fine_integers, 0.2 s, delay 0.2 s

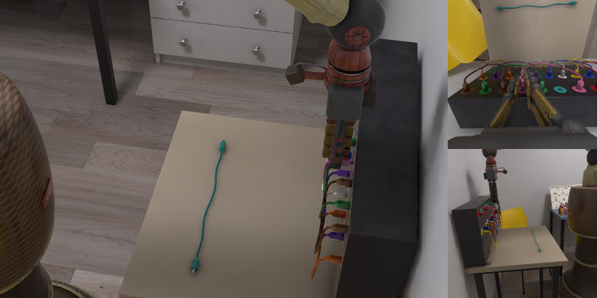R 731 2 1025, 1 -1 -100, 10 99 0, 12. Camera 603 -798 1878, -5 68 -73, 100 7 -1
73115,181,102454,1618,31235,-70,1213

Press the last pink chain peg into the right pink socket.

74745,-23,102805,1605,31094,-58,6
